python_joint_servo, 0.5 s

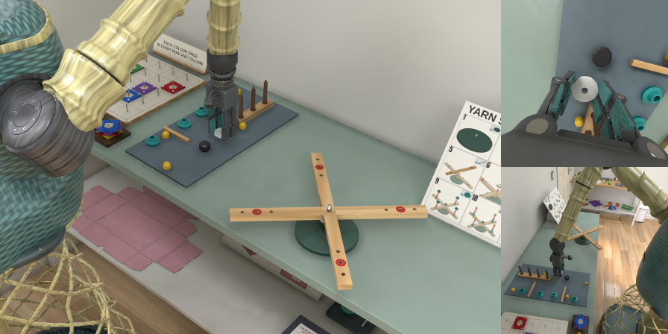R joints 125 -8 28 105 -40 -28 50, 655 76 63, 0 0 -100, -17 99 0, 42. Torso joints 687. Base. Camera -236 -1224 1109, 49 63 -60, 80 -59 2
arm.servo_j([2.188, -0.146, 0.480, 1.825, -0.691, -0.489, 0.866])
arm.gripper.move(0.042)
torso.move(0.687)
base.move(0.000, 0.000, 0.000)

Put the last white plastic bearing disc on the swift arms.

arm.servo_j([2.252, 0.036, 0.389, 1.940, -0.754, -0.479, 0.757])
arm.gripper.move(0.032)
torso.move(0.688)
